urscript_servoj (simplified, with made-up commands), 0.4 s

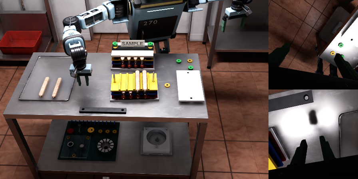R joints 112 69 -83 76 -92 95 21, 511 -541 115, -1 0 -100, -23 -97 0, 32. L joints 140 60 -88 102 108 -110 49, 452 343 292, 1 0 -100, 7 -100 0, 110. Torso joints 427. Base. Camera 1788 -500 1228, -71 14 -69, 22 98 -3
right: servoj([1.9622, 1.2008, -1.4536, 1.3349, -1.6008, 1.6620, 0.3669])
right: rq_move(181)
left: servoj([2.4347, 1.0482, -1.5319, 1.7793, 1.8818, -1.9231, 0.8637])
left: rq_move(0)
set_torso([0.427])
set_base([0.000, 0.000, 0.0000])

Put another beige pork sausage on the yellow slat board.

right: servoj([1.9063, 1.2787, -1.4353, 1.0964, -1.6183, 1.6078, 0.0809])
set_base([0.000, 0.000, 0.0001])
